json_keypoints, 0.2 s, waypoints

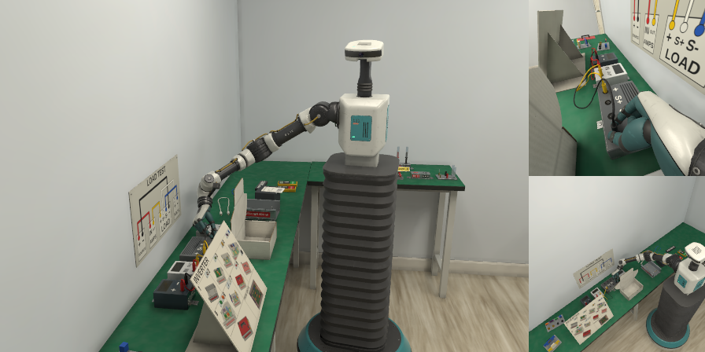R 400 -564 84, 25 61 -75, 92 -39 -2, 1, tips 14 35 125, 17 57 127, 6 45 62, -10 43 56, -22 42 51. Base. Camera 2124 216 920, -91 -29 -30, -30 95 -1
{"arm": {"points": [370.7, -637.4, 173.6, 390.6, -559.6, 83.8, 409.7, -567.7, 83.4], "thumb": [14.3, 35.4, 125.0], "index": [16.5, 57.1, 126.5], "middle": [6.4, 45.3, 62.4], "ring": [-10.3, 43.0, 56.0], "little": [-22.0, 41.7, 50.6]}, "base": [0.0, 0.0, 0.000]}

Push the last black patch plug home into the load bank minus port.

{"arm": {"points": [370.7, -636.8, 173.0, 388.2, -558.0, 83.2, 412.2, -568.2, 82.8], "thumb": [14.3, 31.4, 123.9], "index": [15.5, 62.1, 125.5], "middle": [6.4, 45.4, 62.4], "ring": [-10.4, 43.1, 55.9], "little": [-21.6, 41.7, 50.4]}, "base": [0.0, -0.1, 0.000]}
